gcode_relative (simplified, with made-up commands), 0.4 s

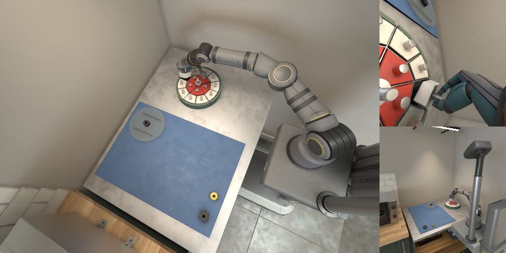R 706 -197 83, 19 -38 -91, 90 43 0, 5, tips 13 26 104, 14 50 105, 5 37 58. Base. Camera 342 320 855, 24 -28 -93, -90 -43 -10

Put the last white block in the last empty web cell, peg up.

G91 G1 X-7.1 Y10.8 Z16.6 A0.0 B0.0 C0.0 S0.0
